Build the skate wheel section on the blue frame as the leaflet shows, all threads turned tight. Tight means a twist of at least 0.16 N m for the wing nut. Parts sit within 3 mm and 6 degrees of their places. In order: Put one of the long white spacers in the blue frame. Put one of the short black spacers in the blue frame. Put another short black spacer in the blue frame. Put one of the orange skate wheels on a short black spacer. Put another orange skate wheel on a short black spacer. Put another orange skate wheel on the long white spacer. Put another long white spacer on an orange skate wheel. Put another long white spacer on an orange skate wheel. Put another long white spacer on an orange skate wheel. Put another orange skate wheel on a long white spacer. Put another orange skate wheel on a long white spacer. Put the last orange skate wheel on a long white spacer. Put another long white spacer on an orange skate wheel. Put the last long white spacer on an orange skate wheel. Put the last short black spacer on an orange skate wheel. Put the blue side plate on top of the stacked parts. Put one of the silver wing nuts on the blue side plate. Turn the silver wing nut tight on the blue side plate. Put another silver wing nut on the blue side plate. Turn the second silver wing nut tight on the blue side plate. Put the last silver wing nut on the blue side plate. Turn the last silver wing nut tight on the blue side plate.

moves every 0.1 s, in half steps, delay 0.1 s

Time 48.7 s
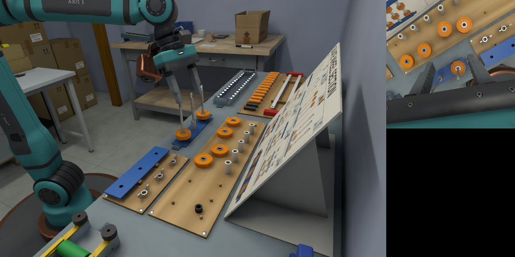C529 R495564403524593472424500435061

R544528435498582500500
R528542436498582498500
R509554437500580498500
R493568439500580500500
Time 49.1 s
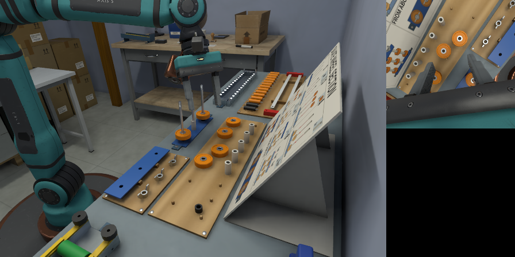C529 R504567392508593464403500477061

R479578440500580500500
R473582443500576500500
R476574456498558500500
R482560470500538500500
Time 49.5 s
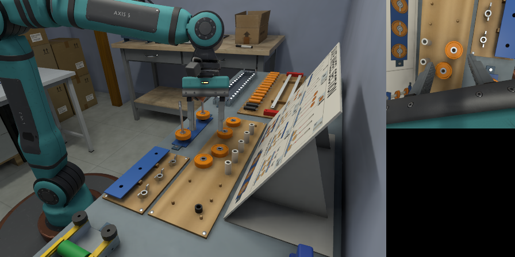C529 R502580383492593464402500521061

R489536485500520500500
hold
hold
hold
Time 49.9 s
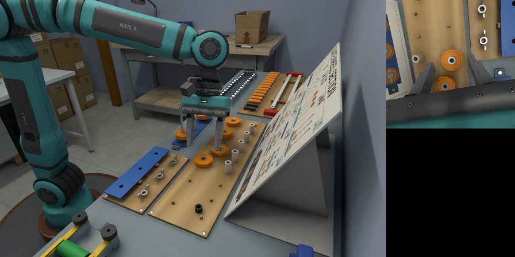C529 R500588379486593466408500538061

hold
R498516500
R500534500
R500548500
R500550500
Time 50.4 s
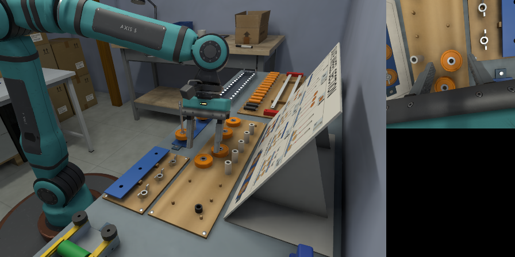C529 R500589379486593466408500538061

R498538500
R498524500
hold
R496504500
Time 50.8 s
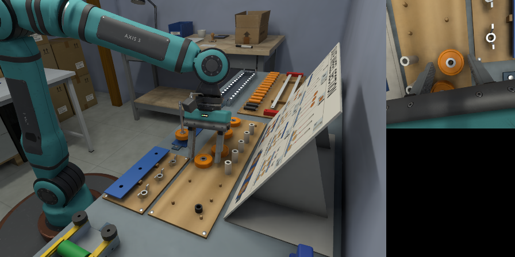C529 R500597379486593466408500538061

hold
R498498500500500500476
hold
hold
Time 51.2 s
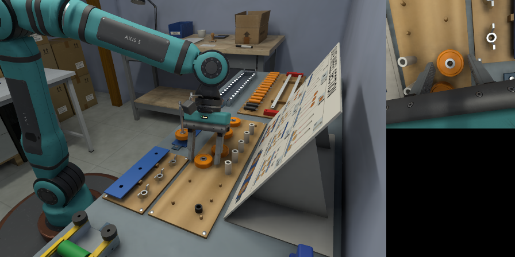C529 R500598379486593466408500538057

hold
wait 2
R498478502
R498454502500498500500
R499418510500492500500
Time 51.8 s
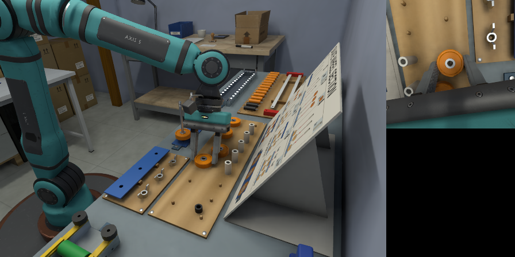C529 R500597379486593466408500538047

R498390520500484500500
R499372536498470500500
R498368552498458500500
R494380572500442500500
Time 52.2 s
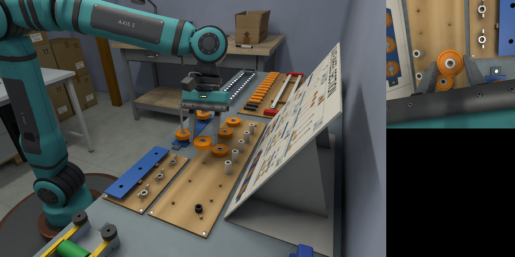C529 R500582381488593465405500531047

R490398590500428500500
R486424599500418500500
R483448605500414500500
R481472607500412498500
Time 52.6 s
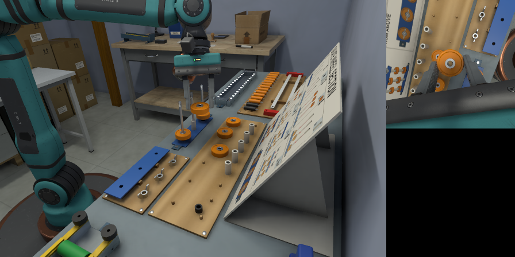C529 R499565394502593462400500494047

R479486609500412500500
R477496608502412500500
R477502606502414500500
R480512589502426500500
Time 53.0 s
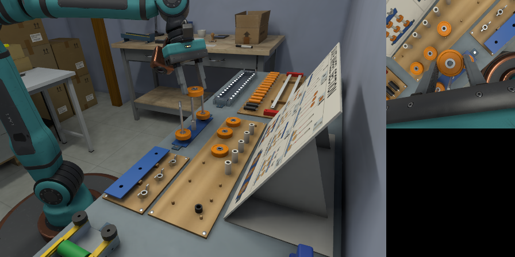C529 R497562412520592467415499447047

R484518569500444500500
R490516541500466500500
R494510520
hold
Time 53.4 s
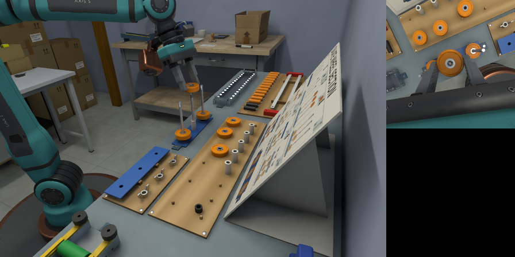C529 R494564424530593476439499421047

hold
hold
R498500500
R500504500
R500512500
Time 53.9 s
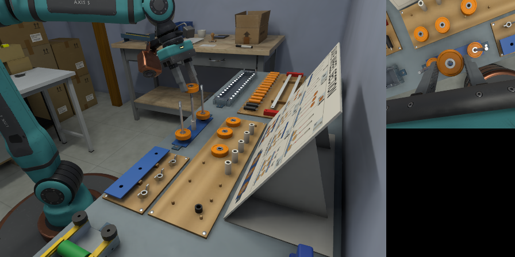C529 R494565425530593477441499419047

R500518500
R498534500
R498550500
R498580500502500500500
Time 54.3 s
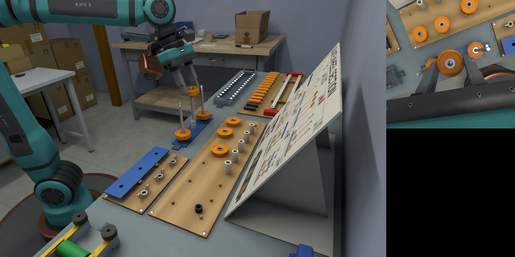C529 R494567425530593477441499420047

R498600500
R498600500
R498584502
R498554502
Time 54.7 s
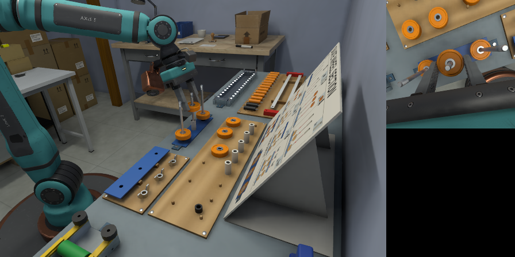C529 R494582425530593478441500419047

R498530502500500500510
hold
hold
hold
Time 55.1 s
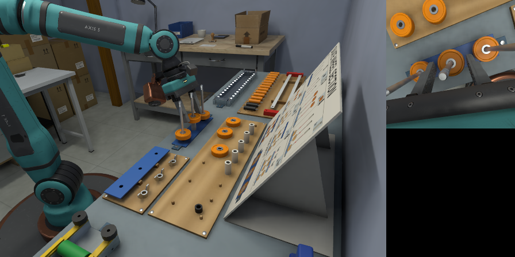C529 R494590425530593478441500420057

hold
hold
R498480500
R498458500
R498424500
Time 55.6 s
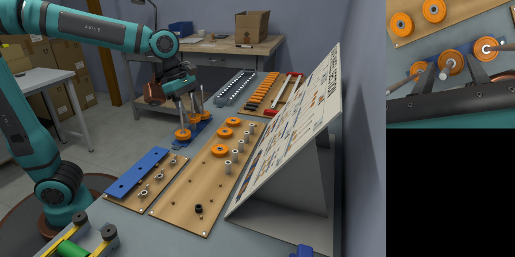C529 R494589425530593478441500419057

R500396498500500500495
R514380495500498500500
R535380489500494498487
R570410478500490500500
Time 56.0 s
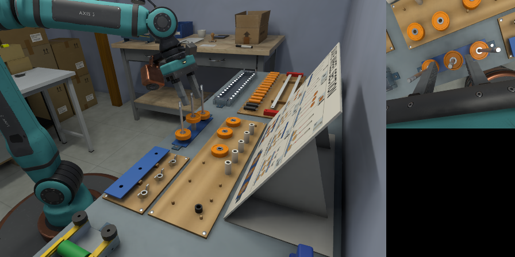C529 R495573425530593478441500419041

R599448468500486500493
R620492462500484500500
R626524460498484498500
R622548462498484498500
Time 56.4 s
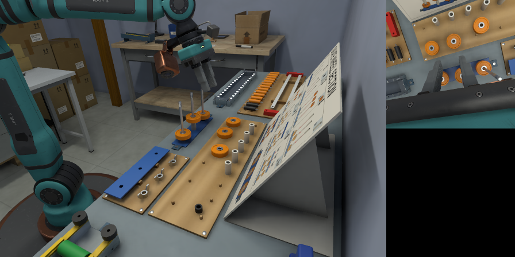C529 R509564421531593481447500415031

R613564463498484498500
R605576467500484498500
R593580470500486498500
R570572478
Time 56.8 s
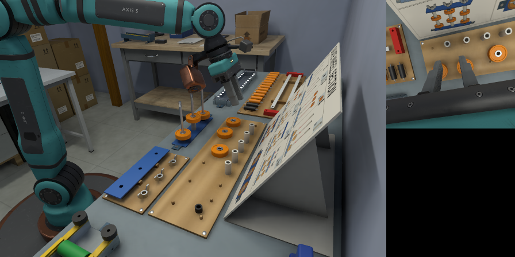C529 R530575414533593484456500410031

R544558484500494500500
R521536492
hold
hold
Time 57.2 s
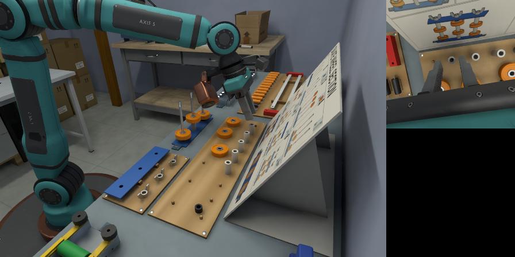C529 R538584412534593485459500409031

R498498500
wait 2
R498514500
R498528500
R500542500
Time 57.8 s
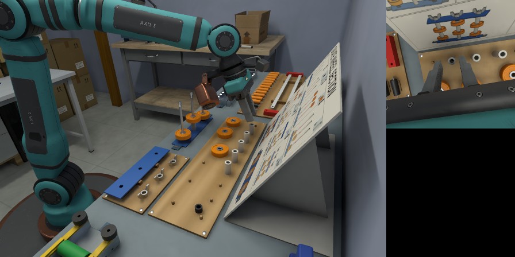C529 R538586412534593485459500409031

R498544500
R498536500
R496524498
R498510498
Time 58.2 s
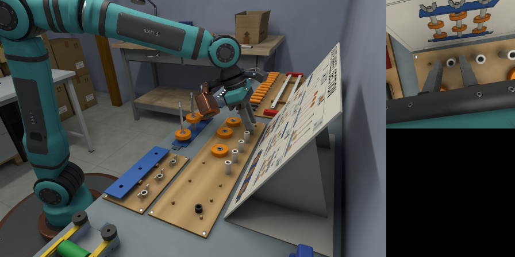C529 R538593412534593485459500409031

hold
hold
R498498500500500498476
hold
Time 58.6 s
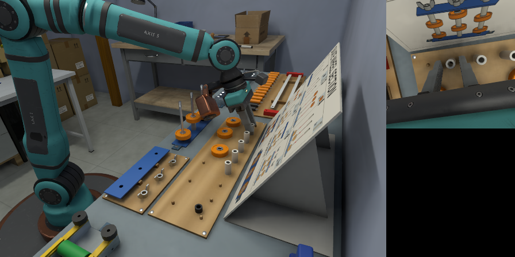C529 R538595411534593485459500409028

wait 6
R496496498
hold
hold
hold
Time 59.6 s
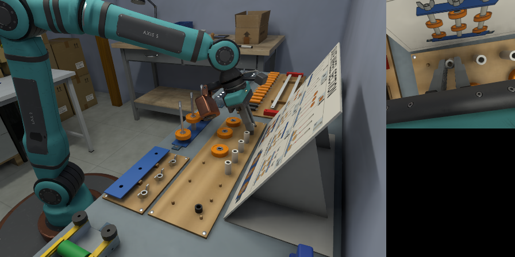C529 R538594411535593485459501409015

hold
R498478500
R496454502
R489420513
R478394526
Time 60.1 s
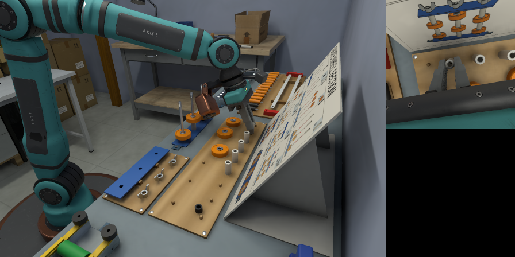C529 R538593411534593485459500409015

R466378541
R453374554
R440382563
R426394570500500500500
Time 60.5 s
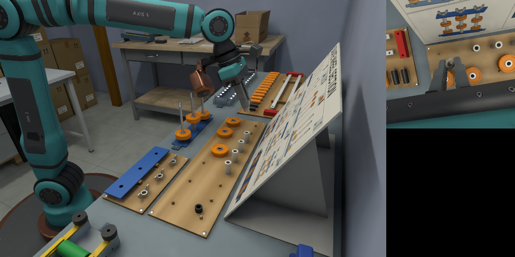C529 R534575417535593485459500409015

R407418574
R393442575
R383468574
R384488570
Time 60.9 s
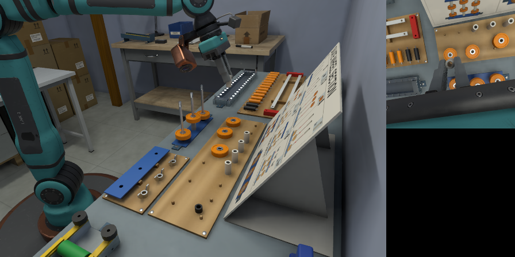C529 R521560429535592484459500409015

R405506556
R430518540
R460518521
hold
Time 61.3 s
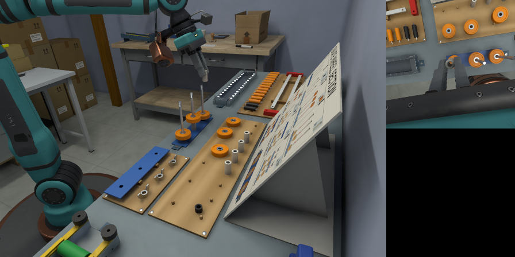C529 R505560439535592484459500409015

hold
R496498502
hold
hold
hold
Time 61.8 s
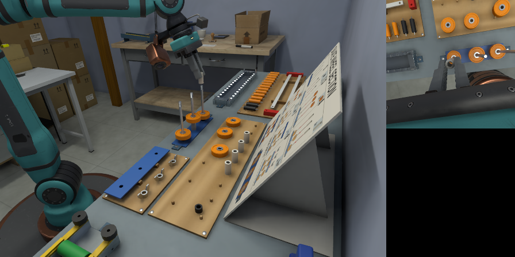C529 R502561440534593485459500409015

R500500498
R500504498
R500510498
R500516500
R498526500
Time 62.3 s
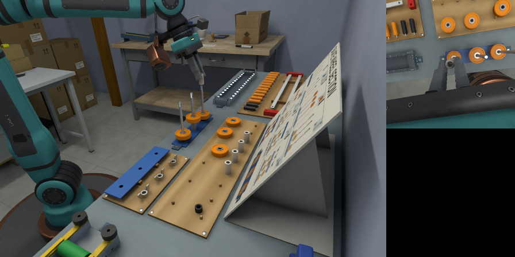C529 R503562440534593485459500409015

R498536500
R498556500
R498574500
R498590500
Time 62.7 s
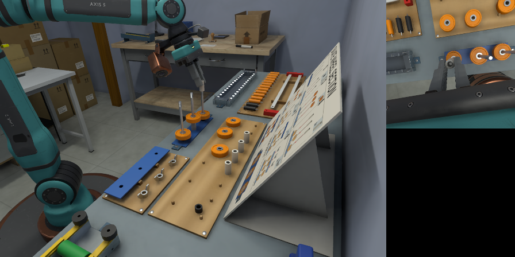C529 R503569440534593485459500409015

R498590500
R498578500
R496560500
R496538500
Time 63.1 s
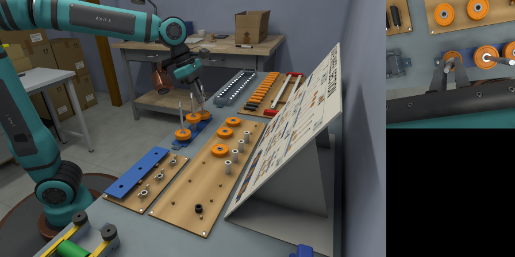C529 R503584440535593485459500409015

R498520500500500500510
R498508500
hold
hold
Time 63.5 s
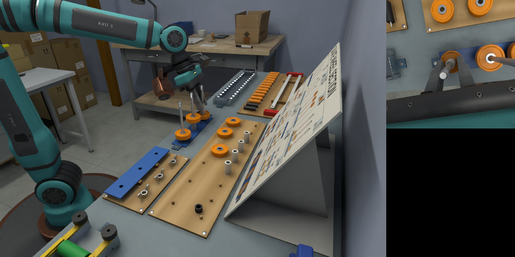C529 R503588440534593484459500409025

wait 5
R498478500
R498454500
R498418500
R502392496
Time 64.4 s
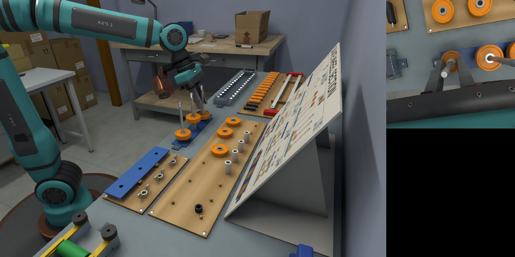C529 R503585440534593484459500409025

R522382482
R547390462500500500503
R577426440
R599464422
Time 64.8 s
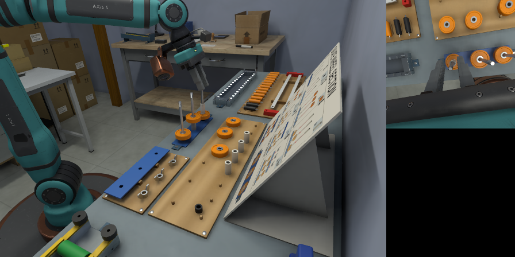C529 R506568438534593485459500409028

R604498408
R599522398
R581544392
R564562389498500498503
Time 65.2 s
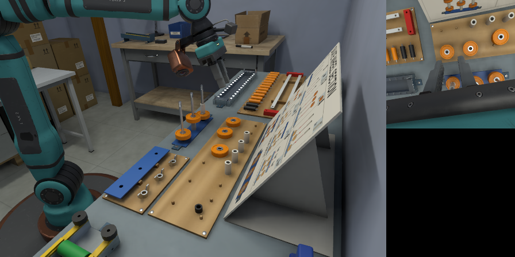C529 R522565425534593485459500409028

R543576391
R527582398
R515578421
R507564446
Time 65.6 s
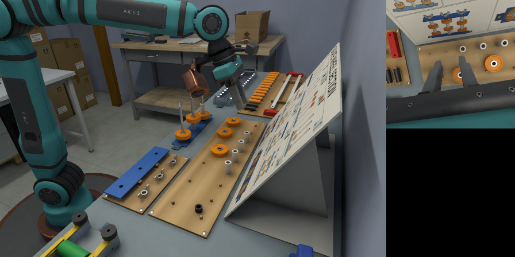C529 R531576407534593485459500409031

R502540472
R499520488
hold
hold
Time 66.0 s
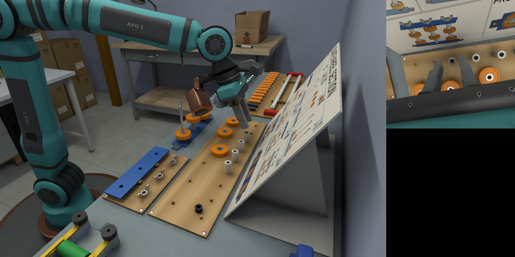C529 R532585400535593485459500409031

hold
R498514500
R498530502
R498544502
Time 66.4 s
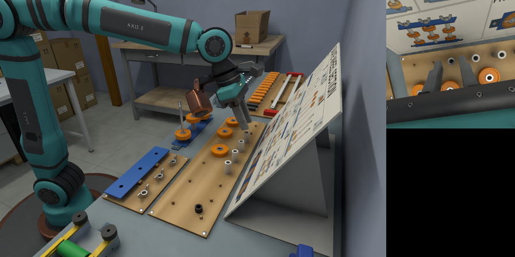C529 R532586400534593484459500409031

R498546500
R498536500
R498522500
R498510500
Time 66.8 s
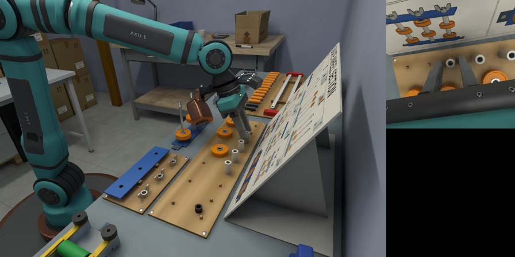C529 R532593400535593484459500409031

hold
hold
R498498500500500500477
hold
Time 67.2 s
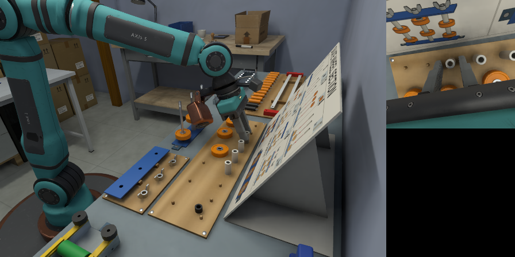C529 R532595400535593484459500409027

hold
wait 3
R496478500
R494454499
R476422504
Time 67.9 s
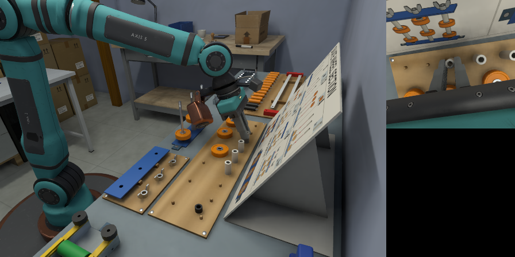C529 R532594400534593484459500409015

R455400508
R433384512
R416382515
R404386516
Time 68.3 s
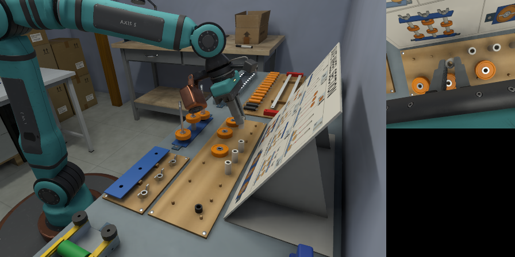C529 R527580402535593484459500409015

R396392519
R384406520
R376424524
R367454525
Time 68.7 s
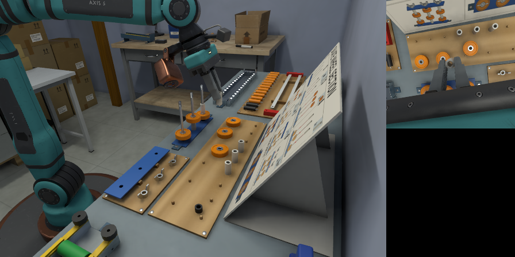C529 R511563405535592484459500409015

R371482525
R396510519
R429526514
R461526507
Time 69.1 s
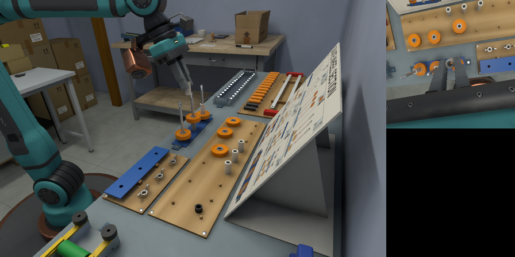C529 R490558409535592484459500409015

hold
hold
hold
hold
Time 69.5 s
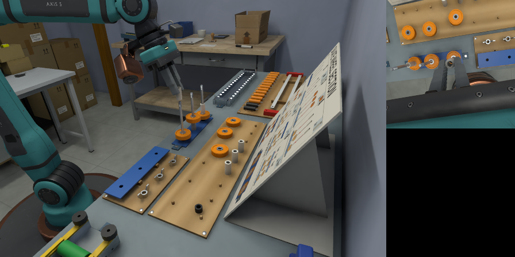C529 R486561409534593484459500409015

R498502502
R498506502
R500512502
R500518502
R498526500
